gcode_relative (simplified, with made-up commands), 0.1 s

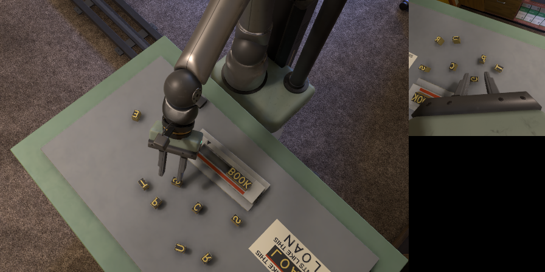R 506 169 946, 50 29 -82, 50 -86 0, 34. Base. Camera 602 386 1747, -25 -27 -93, -73 69 0

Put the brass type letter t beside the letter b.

G91 G1 X13.4 Y-8.9 Z-1.2 A-0.1 B0.1 C-6.6 S34.1
